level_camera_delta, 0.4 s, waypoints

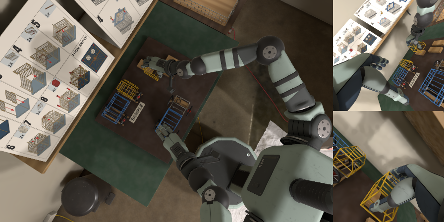R -67 940 356, -30 95 7, -83 -29 48, 71, tips 12 -6 104, 18 86 105, 3 71 105, -11 75 102. L 17 777 52, -16 94 29, 61 33 -73, 81, tips 13 11 103, 18 -89 104, 3 -90 105, -11 -90 102. Base. Camera 1099, 0 98 18, 100 0 0

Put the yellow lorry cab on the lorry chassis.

R558479432500499499485t500511501i500495501m500497500r500499500 L500500500t500500501i500500500m500500500r500500500 B500500500
